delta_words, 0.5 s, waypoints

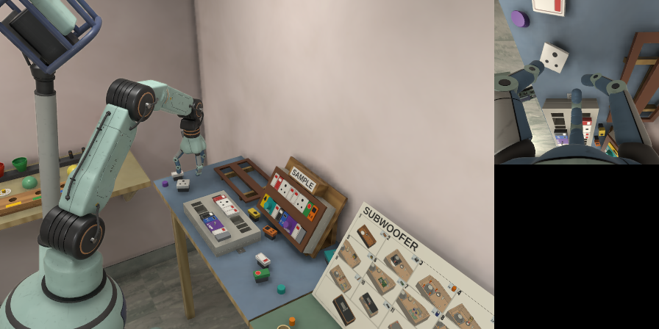R -213 849 1394, 0 100 -1, 100 0 -3, 48, tips 0 -62 146, 15 8 146, -15 9 147. Base. Camera 1735, -1 51 86, 100 2 0

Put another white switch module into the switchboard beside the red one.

R left 57 down 20 away 80 ccw 21 open 1i500500500m500500500 B500500500
